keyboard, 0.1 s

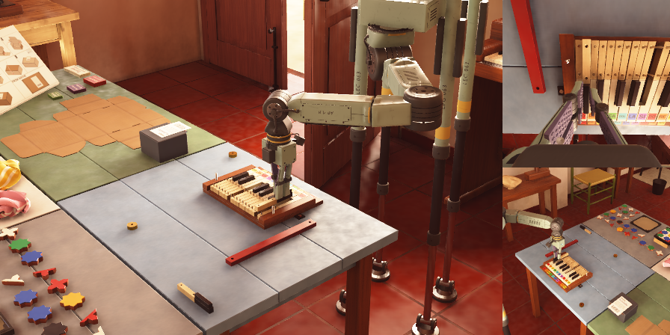R 48 929 1715, 0 100 0, -63 0 78, 10. Base. Camera 999, -1 45 89, 100 3 0

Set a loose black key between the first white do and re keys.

> f2 x10
